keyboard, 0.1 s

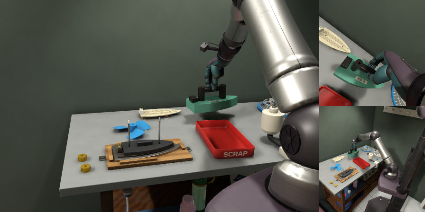R 219 282 1086, 0 100 -1, -26 1 97, 16, tips 15 32 124, 24 63 126, 7 63 125, -10 42 56, -22 41 51. Base. Camera 426, 0 32 95, 100 -1 0

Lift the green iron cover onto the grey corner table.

> f11 s1 x15
